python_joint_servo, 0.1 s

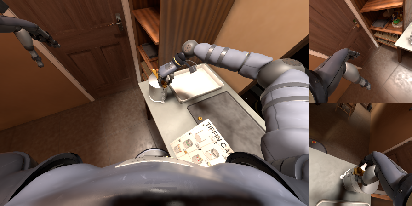R joints 82 33 -93 84 117 -60 -61, 526 -63 1011, -1 0 -100, -19 98 0, 17, tips 15 23 124, 17 67 125, 7 45 69, -10 42 62, -22 40 56. L joints 62 78 -30 113 78 -91 28, 480 401 1243, 0 0 -100, -100 0 0, 96, tips 15 12 123, 21 -106 124, 4 -106 125, -13 -107 122, -28 -104 102. Torso joints 790. Base. Camera 117 0 1485, 51 0 -86, 0 -100 0
right.servo_j([1.437, 0.582, -1.625, 1.465, 2.036, -1.056, -1.057])
right.gripper.move(0.017)
right.move_thumb(0.015, 0.023, 0.124)
right.move_index(0.017, 0.067, 0.125)
right.move_middle(0.007, 0.045, 0.069)
right.move_ring(-0.010, 0.042, 0.062)
right.move_little(-0.022, 0.040, 0.056)
left.servo_j([1.087, 1.355, -0.520, 1.964, 1.364, -1.583, 0.493])
left.gripper.move(0.096)
left.move_thumb(0.015, 0.012, 0.123)
left.move_index(0.021, -0.106, 0.124)
left.move_middle(0.004, -0.106, 0.125)
left.move_ring(-0.013, -0.107, 0.122)
left.move_little(-0.028, -0.104, 0.102)
torso.move(0.790)
base.move(0.000, 0.000, 0.000)

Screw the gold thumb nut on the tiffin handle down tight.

right.gripper.move(0.012)
right.move_thumb(0.000, 0.028, 0.124)
right.move_index(0.030, 0.062, 0.125)
right.move_ring(-0.010, 0.042, 0.061)
right.move_little(-0.022, 0.040, 0.057)
